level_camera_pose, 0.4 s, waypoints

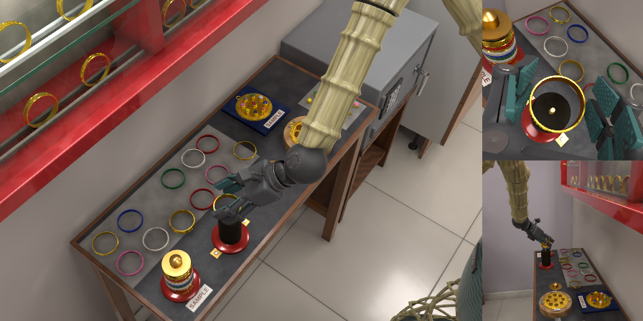R -34 1028 647, -72 69 4, 4 -1 100, 65. Base. Camera 1193, 0 80 60, 100 0 0
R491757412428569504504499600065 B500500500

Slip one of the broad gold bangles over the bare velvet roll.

R493772411428570503503499600062
